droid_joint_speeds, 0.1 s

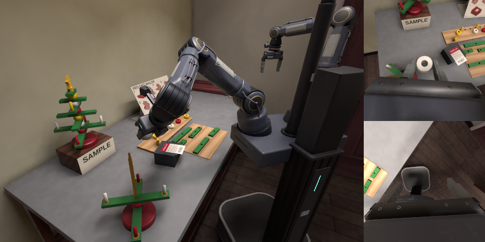R joints -10 12 9 97 -21 79 24, 406 -179 376, 0 0 -100, 0 -100 0, 110. L joints 89 32 -62 77 80 102 55, -66 683 318, 61 30 -73, 45 -89 1, 40. Torso joints 575. Base. Camera -653 719 656, 86 -24 -45, -28 -96 -1

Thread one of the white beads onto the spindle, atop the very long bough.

[0.00, 0.00, 0.00, -0.01, 0.00, 0.01, 0.00, 0.00, 0.38, 0.06, 0.22, -0.33, 0.03, 0.07, 0.13, 0.99, -0.002, 0.000, 0.000, 0.00]
